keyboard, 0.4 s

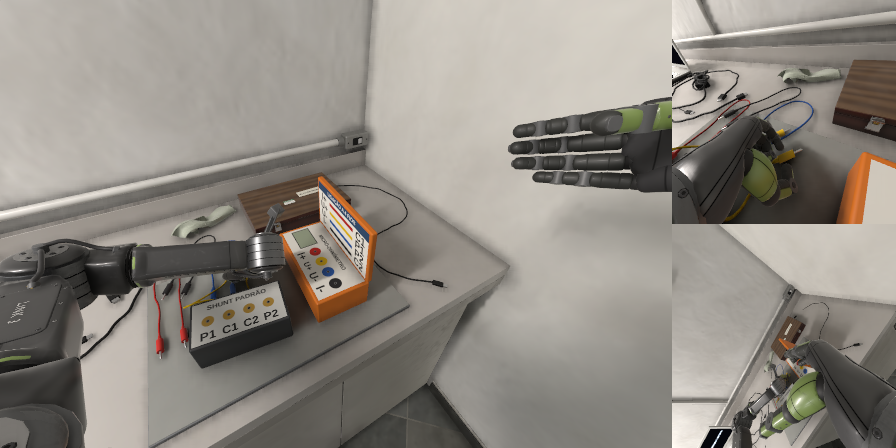R 191 82 228, -98 14 15, 19 42 89, 96, tips 15 -12 123, 21 106 124, 4 106 125, -13 107 122, -28 104 102. L -211 514 462, 8 90 42, 98 1 -22, 12, tips 18 -28 106, 18 -66 107, 6 -43 74, -9 -40 66, -21 -39 59. Base. Camera 1440, 0 63 78, 100 0 0

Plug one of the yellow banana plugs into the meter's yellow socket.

L> a3 f8 w1
